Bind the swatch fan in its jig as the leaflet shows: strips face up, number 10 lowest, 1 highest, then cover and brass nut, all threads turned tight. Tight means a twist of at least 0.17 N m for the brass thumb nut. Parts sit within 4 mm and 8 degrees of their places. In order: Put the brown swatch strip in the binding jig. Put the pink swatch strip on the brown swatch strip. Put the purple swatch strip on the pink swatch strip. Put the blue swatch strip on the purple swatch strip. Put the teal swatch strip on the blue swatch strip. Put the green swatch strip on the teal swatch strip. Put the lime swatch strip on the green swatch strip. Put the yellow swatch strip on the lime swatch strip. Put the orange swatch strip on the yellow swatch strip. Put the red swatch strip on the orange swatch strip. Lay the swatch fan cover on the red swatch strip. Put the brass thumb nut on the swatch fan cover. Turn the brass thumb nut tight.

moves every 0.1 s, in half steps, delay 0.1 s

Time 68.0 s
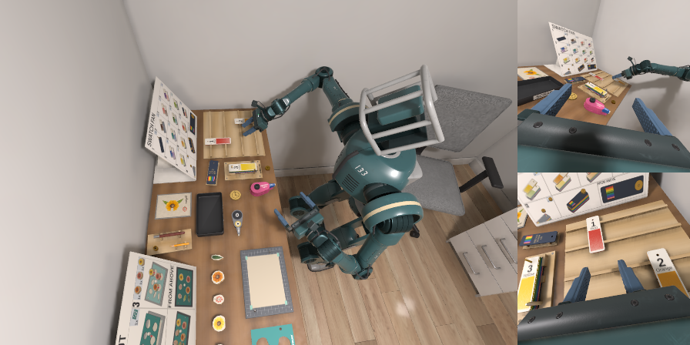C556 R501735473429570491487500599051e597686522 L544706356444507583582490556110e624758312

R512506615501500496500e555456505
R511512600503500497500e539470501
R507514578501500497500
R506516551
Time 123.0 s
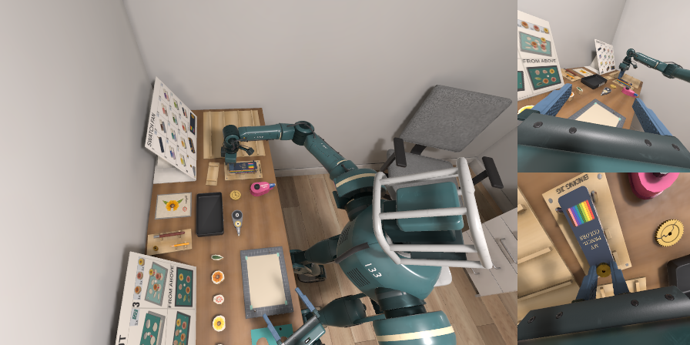C556 R488742418501600499501499400023e562691430 L533706273444508582582490557110e613758229

hold
R500500500500530500500
R500500500500564500500
R500500500500592500500
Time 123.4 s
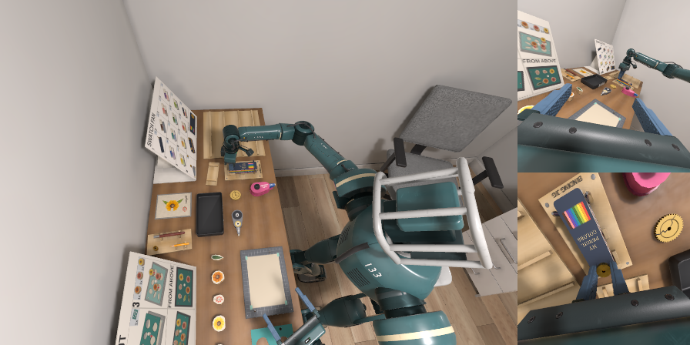C556 R488742418501600499486499401023e562691430 L533706273444508582582490557110e613758229

R500500500500610500500
R500500500500620500500
R500500500500622500500
R500500500498622501500
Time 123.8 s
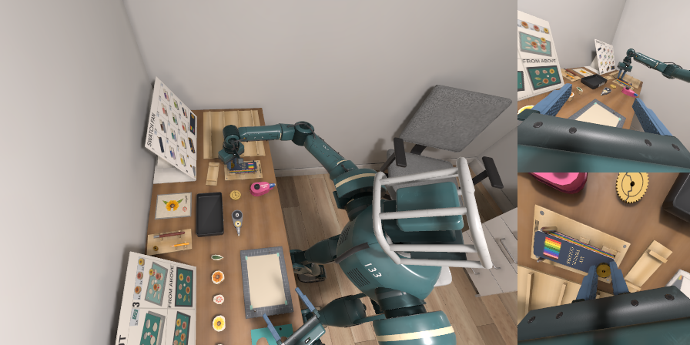C556 R488742418501600499420500440023e562691430 L533706273444508582582490557110e613758229

R500500500498624501500e501494502
R500500500500624500500
R500500500500622500500
R499500498498622501500
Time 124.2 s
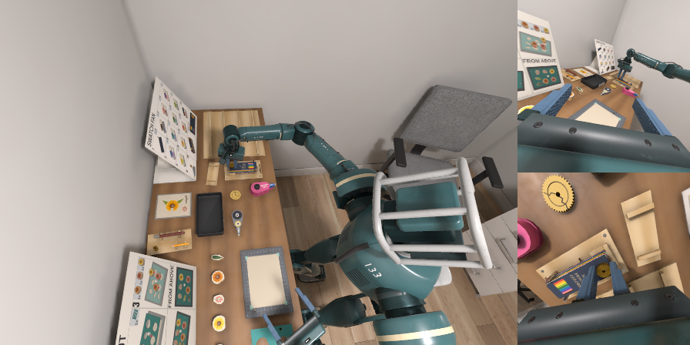C556 R488742418501600499403501525023e562691430 L533706273444508582582490557110e613758229

R499500498498622501500
R499500498500622500500
R500500500500624500500
R500500500498624501500
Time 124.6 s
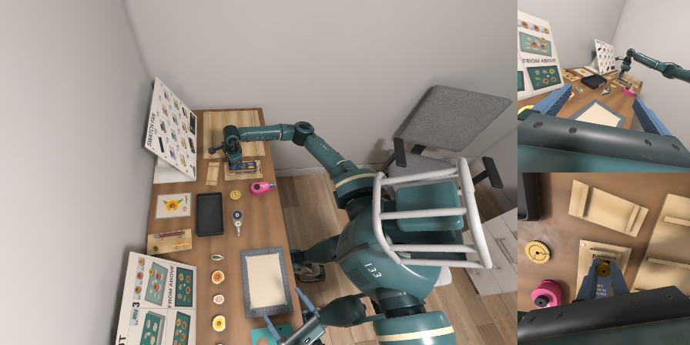C556 R488742418501600499458501591023e562691430 L533706273444508582582490557110e613758229

R500500500498622501500
R498500501500622500500
R500500500500622500500
R500500500500624500500
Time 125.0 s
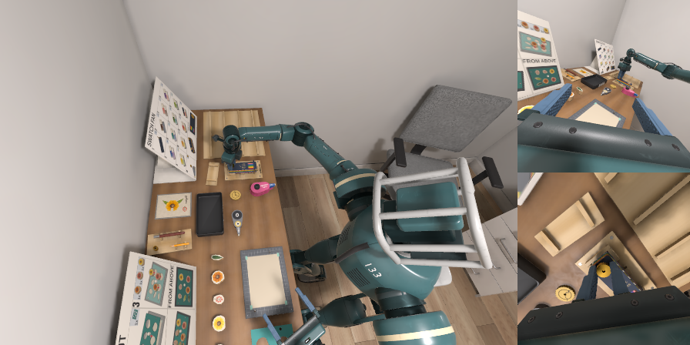C556 R488742418501600499544500590023e562692430 L533706273444508582582490557110e613758229

R500500500498624501500e501494502
R500500500498622501500
R500500500498622501500
R500502500500622500500
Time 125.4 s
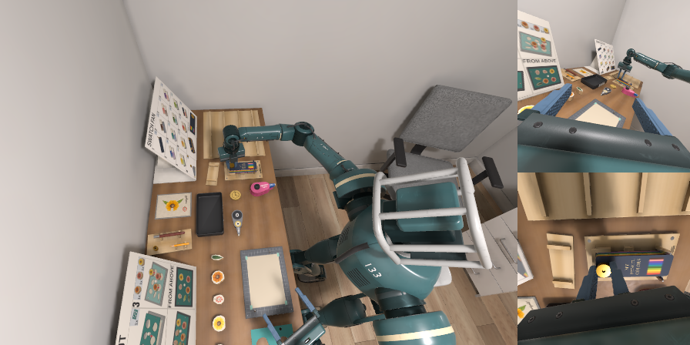C556 R488742418501600499597499522023e562692430 L533706273444508582582490557110e613758229

R500502500500622500500
R500500500498622501500
R500500500498620501500
R501500502500604500500
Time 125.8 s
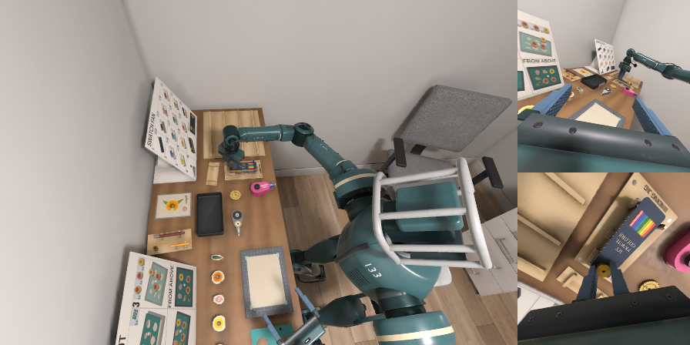C556 R488742418501600499579498439023e562692430 L533706273444508582582490557110e613758229

R500500500500580500511
R500500500500546500500
hold
hold
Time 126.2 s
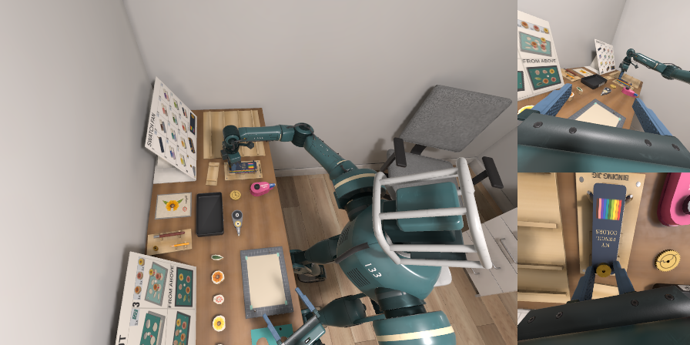C556 R488742418501600499541499409034e562693430 L533706273444508582582490557110e613758229

hold
hold
R500500500500474500500
R500500500500444500500
R500500500500416500500
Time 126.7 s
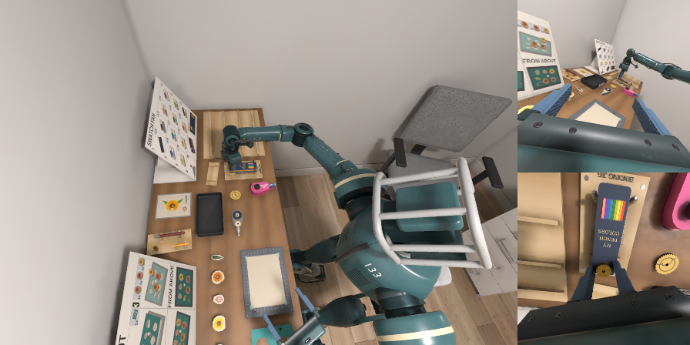C556 R488742418501600499552499415034e562693430 L533706273444508582582490557110e613758229

R500500500500398500500
R500500500500390500500
R500500500500390500500
R500500500500390500500
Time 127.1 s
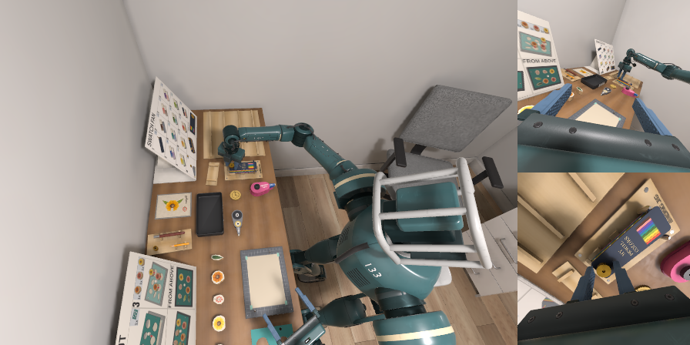C556 R488742418501600499596498471034e562693430 L533706273444508582582490557110e613758229

R500500500500390500500
R500500500501388502500e503492503
R500500500501388502500
R500498500500388500500
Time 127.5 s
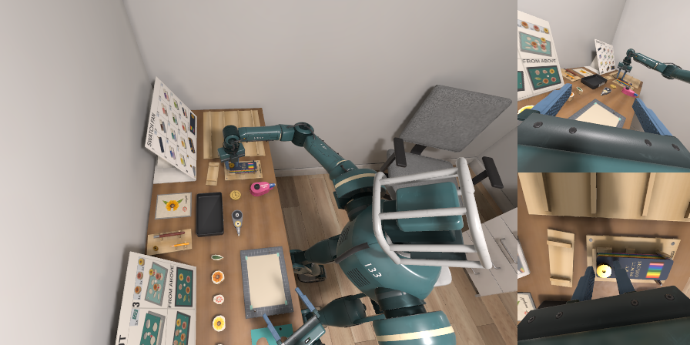C556 R488742418501600499587500549034e562692430 L533706273444508582582490557110e613758229

R500500500500388500500
R500500500500390500500
R501500502501390502500
R500500500501388502500
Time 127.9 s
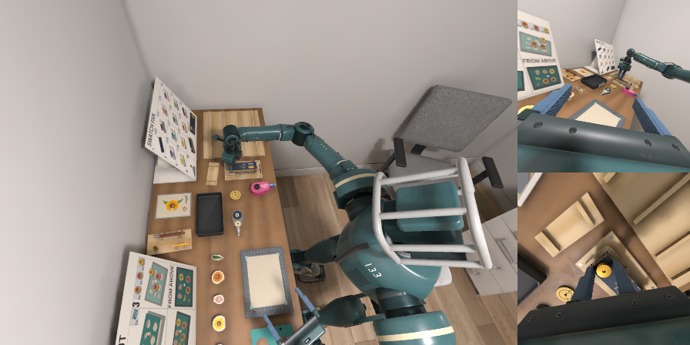C556 R488742418501600498525501597034e562692430 L533706273444508582582490557110e613758229

R500502500500388500500
R500502500500390500500
R500500500500390500500
R500500500501390502500
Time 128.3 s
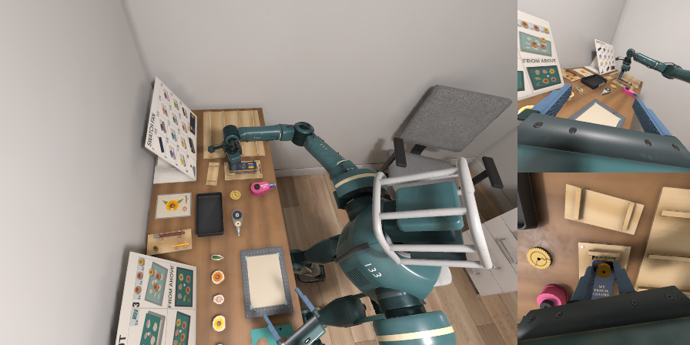C556 R488742418501600498448502585034e562692430 L533706273444508582582490557110e613758229

R500500500501392502500
R500500500500406500500
R500500500500426500500
R500500500500458500500
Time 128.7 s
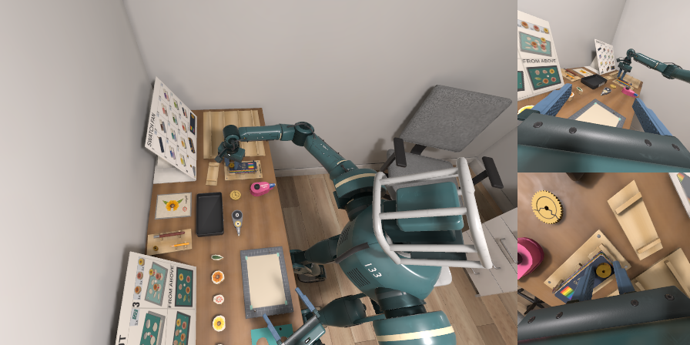C556 R488742418501600498404502529034e562692430 L533706273444508582582490557110e613758229

hold
hold
R500500500500502500466
hold
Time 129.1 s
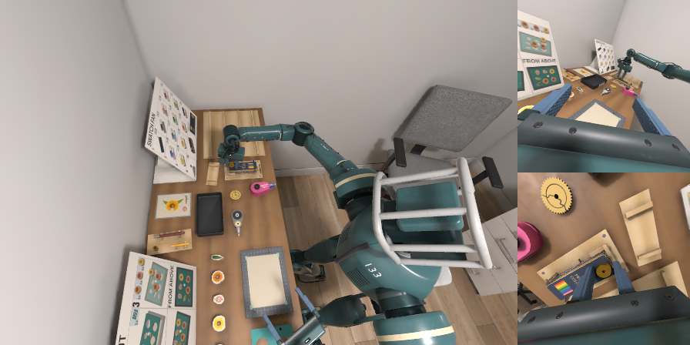C556 R488742418501600498402501517034e562692430 L533706273444508582582490557110e613758229

hold
hold
hold
hold
R500500500500526500500
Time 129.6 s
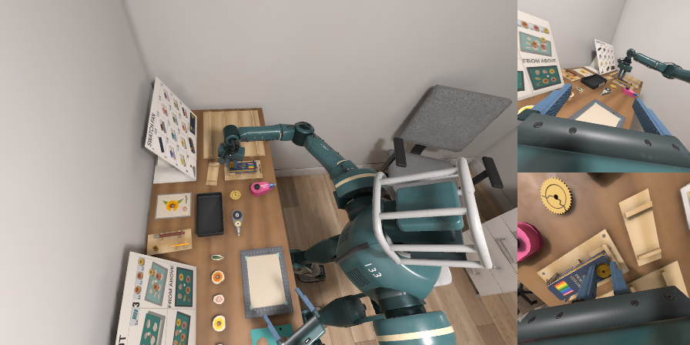C556 R488742418501600498402501518024e562692430 L533706273444508582582490557110e613758229

R500500500500556500500
R500500500500584500500e498494501
R500500500500602500500
R500500500500610500500
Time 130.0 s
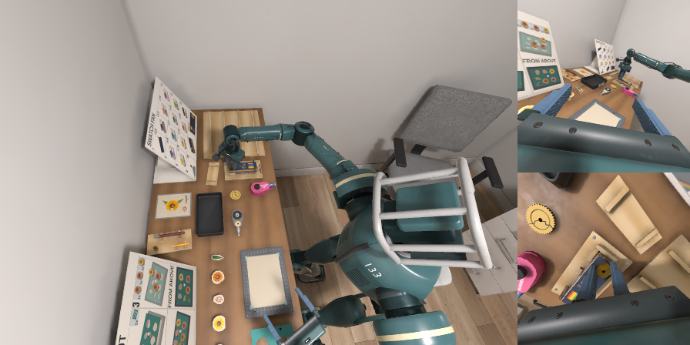C556 R488742418501600499419502559024e562691430 L533706273444508582582490557110e613758229

R500500500499612498500
R500500500499612498500
R500500500500608500500
R500500500500594500500
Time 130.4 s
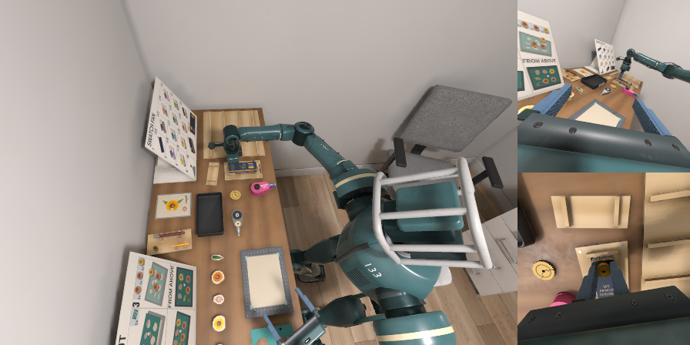C556 R488742418501600499487502599024e562692430 L533706273444508582582490557110e613758229

R500500500500578500500
R500500500500568500500
R500500500500566500500
R500500500498566501500
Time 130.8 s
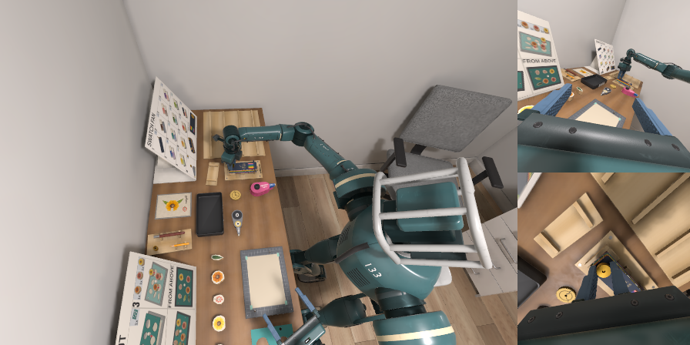C556 R488742418501600499542500591024e562692430 L533706273444508582582490557110e613758229

R500500500498566501500
R500500500500566500500
R500500500500568500500
R500500500500568500500
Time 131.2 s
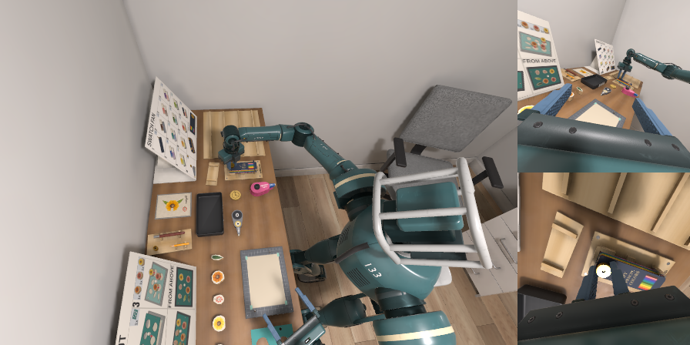C556 R488742418501600499579500561024e562692430 L533706273444508582582490557110e613758229

R500500500498564501500e501494502
R500500500498548501500
R500500500500532500500
R500500500500524500500
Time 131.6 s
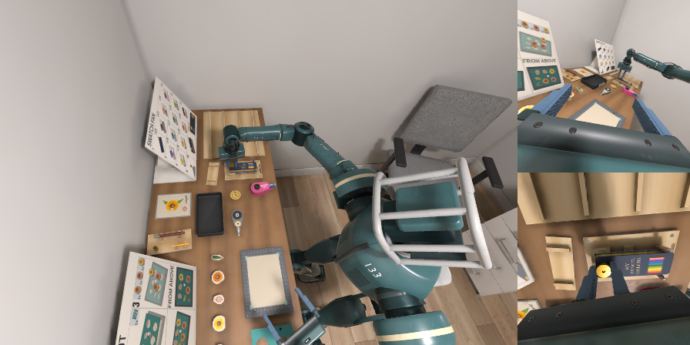C556 R488742418501600499596499526024e562692430 L533706273444508582582490557110e613758229

R500500500500524500500
R500500500500524500500
R500500500500522500500
R500500500500522500500
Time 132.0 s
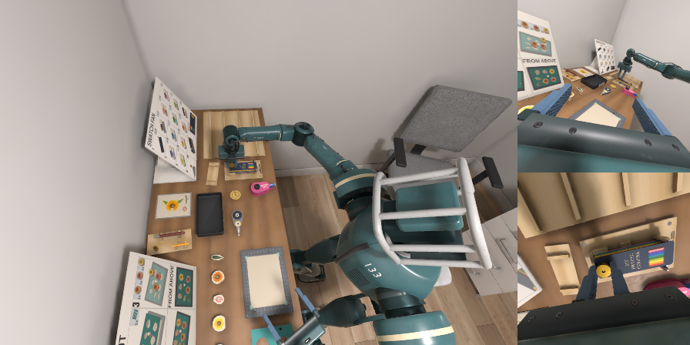C556 R488742418501600499599499510024e562692430 L533706273444508582582490557110e613758229

R500500500500524500500
R500500500500524500500
R500500500500524500500
R500500500498522501500
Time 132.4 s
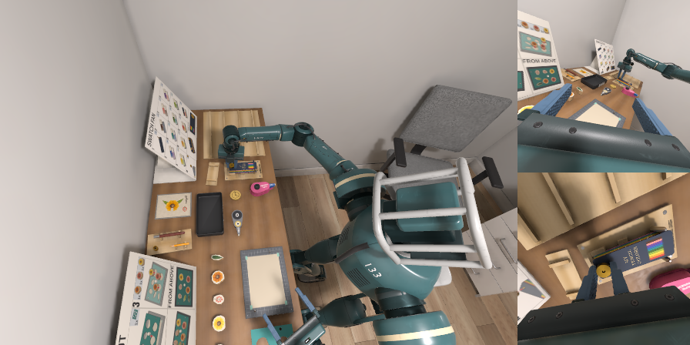C556 R488742418502600499600498494024e562692430 L533706273444508582582490557110e613758229

R500500500498522501500
R500500500500494500500
hold
hold
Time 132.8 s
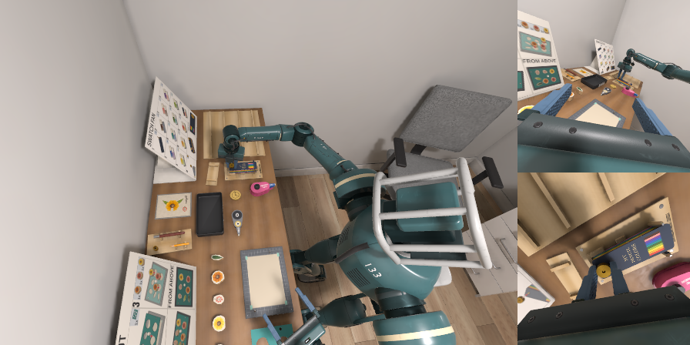C556 R488742418502600498599498490024e562692430 L533706273444508582582490557110e613758229

hold
hold
R500500500500498500526
hold
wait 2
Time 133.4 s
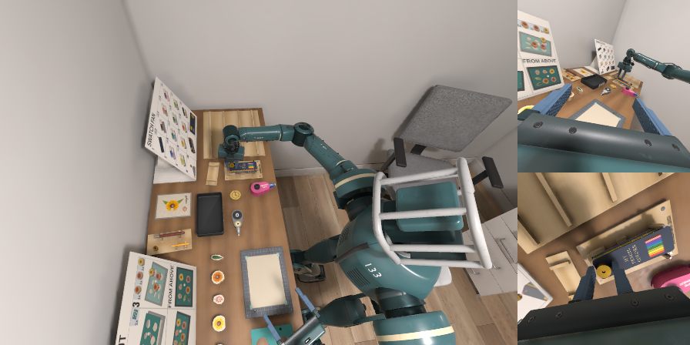C556 R488742418502600498600498491035e562692430 L533706273444508582582490557110e613758229

hold
hold
R500494500
R500484500
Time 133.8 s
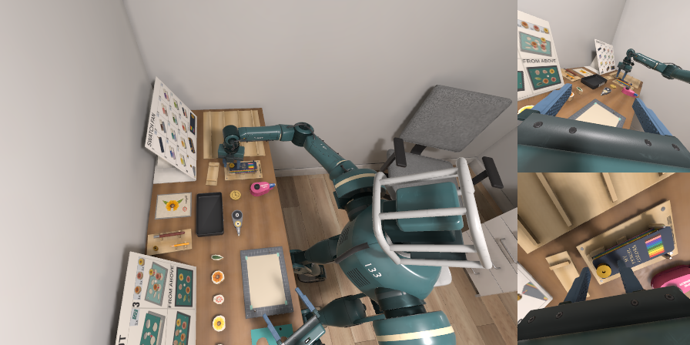C556 R488742418502600499600498492049e562692430 L533706273444508582582490557110e613758229

R500468489
R504454469501500502500
R506450440502500510500
R508456412500500523500
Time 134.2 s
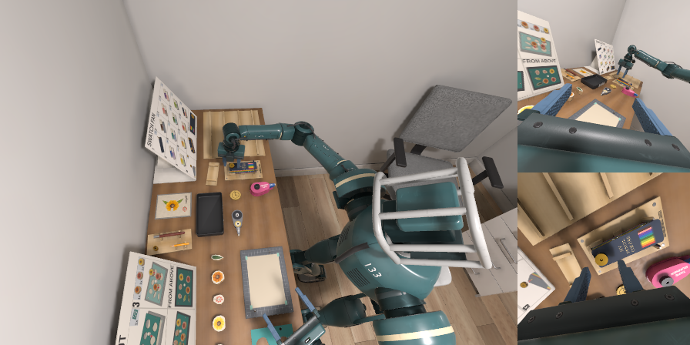C556 R488735414500600499600500492049e561691430 L533706273444508582582490557110e613758229

R508464393500500536500
R505466385499500545500
R502466384500500551500
R502464384498500554500
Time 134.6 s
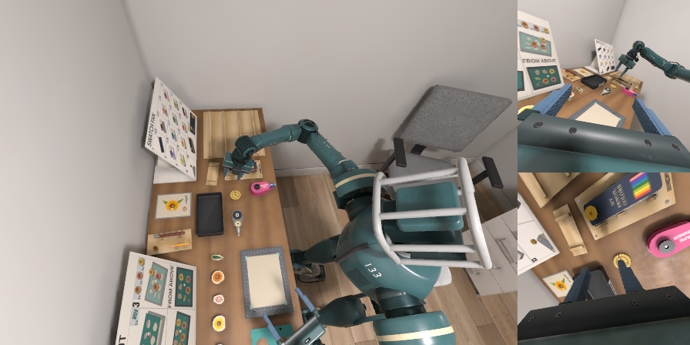C556 R490727392473596500596527491049e565690432 L533706273444508582582490557110e613758229

R504466388498500552500
R502468401498498552500
R501472421499498545500
R502478446499500532500e484504491
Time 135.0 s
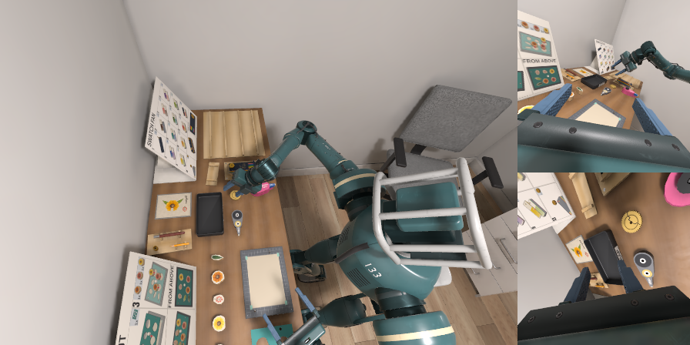C556 R490720370439579501579561492049e565691432 L533706273444508582582490557110e613758229

R502488470499500520500
hold
hold
R498500501500500500500
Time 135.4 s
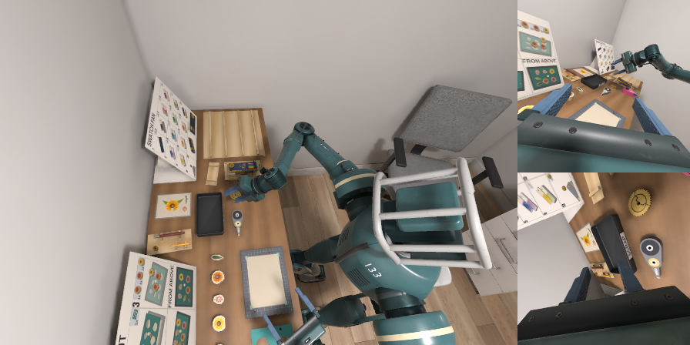C556 R490718364429571500571570491049e562692431 L533706273444508582582490557110e612758229

hold
R500500500
hold
hold
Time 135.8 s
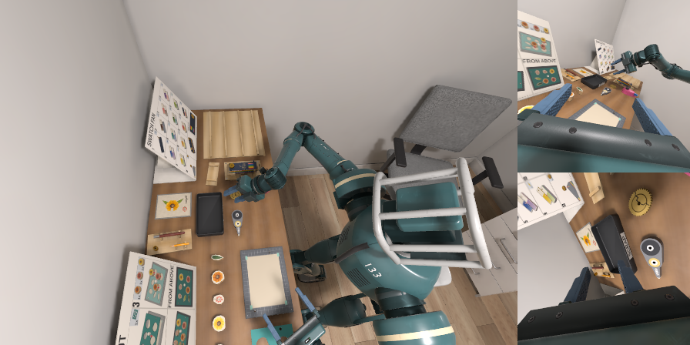C556 R490718365429571500570570491049e562692430 L533706273444508582582490557110e612758229

hold
hold
hold
hold
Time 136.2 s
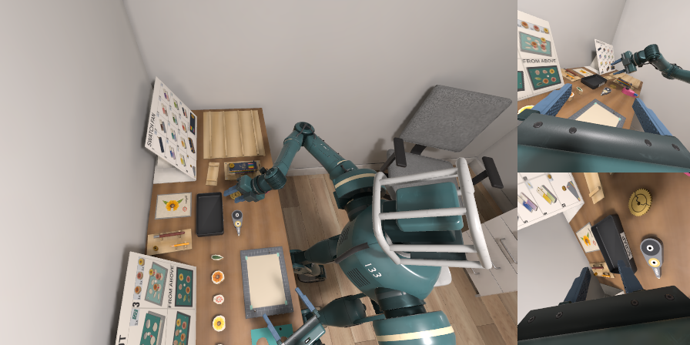C556 R490718365429571500571570491049e562692431 L533706273444508582582490557110e612758229

done
